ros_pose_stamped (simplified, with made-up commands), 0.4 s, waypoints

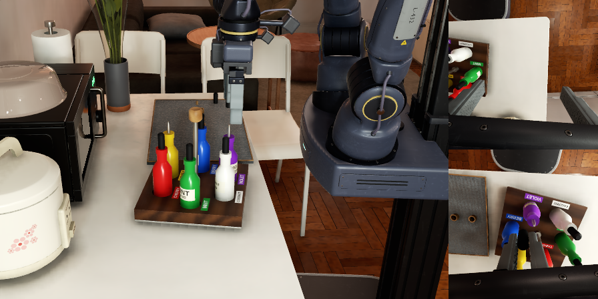R 367 37 993, 0 -1 -100, -26 96 -1, 15. L 349 384 1109, 0 0 -100, 0 100 0, 110. Base. Camera 348 1308 1474, 2 -90 -44, -100 -3 2
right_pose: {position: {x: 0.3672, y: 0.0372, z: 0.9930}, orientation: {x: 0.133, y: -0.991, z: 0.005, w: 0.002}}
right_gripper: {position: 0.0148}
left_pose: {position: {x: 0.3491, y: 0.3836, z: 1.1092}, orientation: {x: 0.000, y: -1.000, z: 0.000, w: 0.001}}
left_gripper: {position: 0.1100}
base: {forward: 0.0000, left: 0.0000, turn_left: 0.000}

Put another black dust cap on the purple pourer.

right_pose: {position: {x: 0.3670, y: 0.0580, z: 0.9698}, orientation: {x: 0.133, y: -0.991, z: 0.001, w: 0.001}}
right_gripper: {position: 0.0095}
left_pose: {position: {x: 0.3491, y: 0.3834, z: 1.1094}, orientation: {x: 0.000, y: -1.000, z: 0.000, w: 0.001}}
base: {forward: -0.0001, left: -0.0001, turn_left: 0.000}
